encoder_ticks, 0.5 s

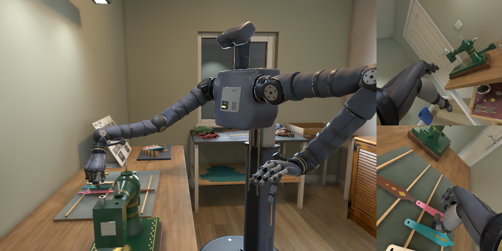R joints 53 18 -32 43 66 -68 -59, 679 -194 49, -1 -1 -100, 50 86 -2, 18, tips 17 24 106, 17 69 108, 6 43 74, -10 40 66, -22 39 60. L joints -13 98 -66 132 -77 -77 145, 338 380 152, 72 0 -70, -70 -1 -72, 96, tips 15 12 123, 21 -106 124, 4 -106 125, -13 -107 122, -28 -104 102. Torso joints 710. Base. Camera 900 829 459, -54 -83 -16, -83 55 -1
2648,2249,1685,2535,2797,1274,1371,18,17,24,106,17,69,108,6,43,74,-10,40,66,-22,39,60,1895,3166,1301,3553,1173,1167,3693,96,15,12,123,21,-106,124,4,-106,125,-13,-107,122,-28,-104,102,710,0,0,2048

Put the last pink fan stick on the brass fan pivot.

2641,2245,1689,2522,2797,1291,1359,17,18,24,106,17,69,107,6,43,74,-10,40,66,-21,39,60,1895,3166,1301,3553,1173,1167,3693,96,15,12,123,21,-106,124,4,-106,125,-13,-107,122,-28,-104,102,710,0,0,2048
